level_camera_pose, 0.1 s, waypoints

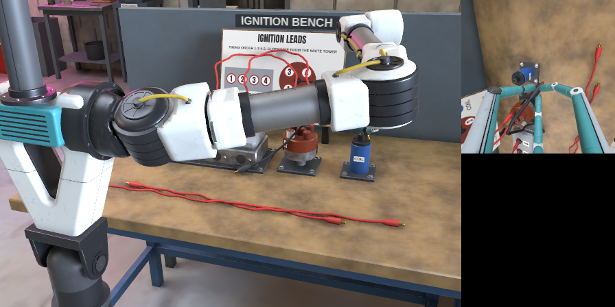R 342 504 1178, 3 95 31, -71 24 -66, 12, tips 0 -14 198, 9 5 197, -12 7 198. Base. Camera 699, -2 43 90, 100 4 0
R586626544503595531429524434012t500500500i500500500m500500500 B500500500

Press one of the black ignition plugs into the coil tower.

R590627562495586550416524451000t499510497m510487494
